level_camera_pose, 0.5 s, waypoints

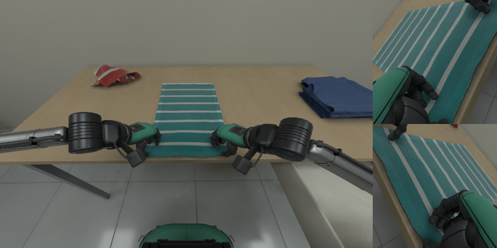R 118 380 218, -3 100 4, -55 -5 83, 24, tips 15 30 123, 21 68 125, 4 68 125, -13 64 122, -27 66 109. L -119 380 222, 0 100 0, -52 0 -85, 20, tips 15 -22 124, 15 -72 125, 6 -44 75, -9 -40 66, -21 -39 60. Base. Head 0 35. Camera 1197, 0 75 66, 100 0 0
R529595304497600504445495583024t500500500i500500500m500500500r500500500l500500500 L470595306500600500448500415020t500500500i500500500m500500500r500500500l500500500 B500500500 E500500

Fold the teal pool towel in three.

R529596305497600504445495583010t501512497i500493499m500497500r500500499l500501500 L471596307500600500448500415000t502479496i502518496m500500494r499500495l501499496
